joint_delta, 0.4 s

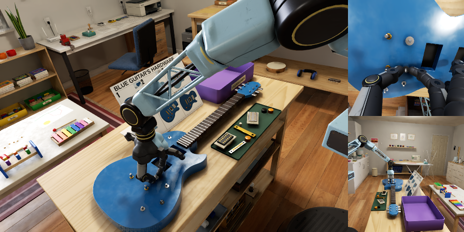R joints -77 59 -39 88 45 50 97, 518 595 67, 0 0 -100, 25 -97 0, 11, tips 0 -18 175, 30 116 164, 0 17 177, -30 115 164. Torso joints 565. Camera -12 812 698, 70 -43 -57, -59 -80 -12

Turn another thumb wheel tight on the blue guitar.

R442554394500610555876489t500503499i500500500m500494498r500500501 T498
